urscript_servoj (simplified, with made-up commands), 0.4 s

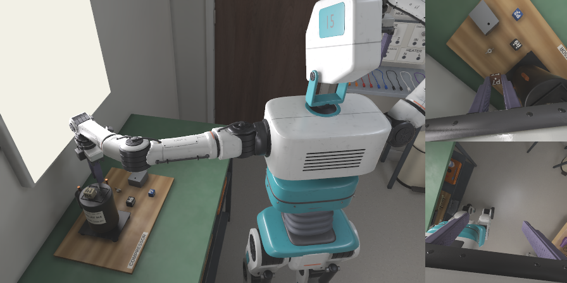R joints -13 141 59 96 -33 108 -130, 305 -214 535, 0 0 -100, 0 -100 0, 128. L joints 79 102 -89 64 -84 82 -95, 228 751 153, 0 0 -100, -83 -56 -1, 25. Torso joints 396. Base. Camera -724 406 1090, 76 -8 -64, -10 -99 0
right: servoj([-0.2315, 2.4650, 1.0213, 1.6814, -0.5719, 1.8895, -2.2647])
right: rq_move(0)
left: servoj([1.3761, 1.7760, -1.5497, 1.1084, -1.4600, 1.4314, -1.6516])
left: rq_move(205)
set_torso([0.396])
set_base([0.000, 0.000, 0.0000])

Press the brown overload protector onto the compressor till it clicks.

left: servoj([1.3544, 1.8782, -1.3023, 1.1841, -1.5339, 1.6487, -0.8084])
left: rq_move(226)
set_base([0.000, 0.000, -0.0001])
